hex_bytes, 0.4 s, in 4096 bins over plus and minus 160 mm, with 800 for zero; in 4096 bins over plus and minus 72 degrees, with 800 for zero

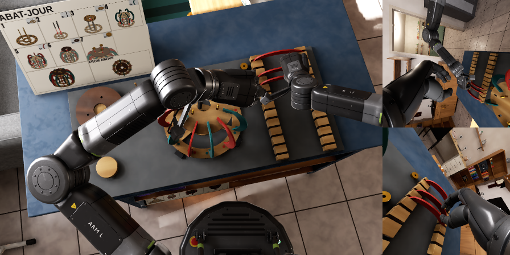R 306 1069 477, 29 94 20, -25 -13 96, 14, tips 15 32 124, 23 61 125, 7 61 125, -10 40 66, -22 39 60. L 113 776 308, 29 80 52, -93 11 34, 20, tips 15 -29 124, 24 -64 126, 7 -64 125, -10 -40 66, -21 -39 59. Base. Camera 1165, -1 96 27, 100 1 0

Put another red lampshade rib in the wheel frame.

83F7E190F800800800DB8800800800800800800800800800800800800800800800800800800800800800C9F800800800800800800800800800800800800800800800800800800
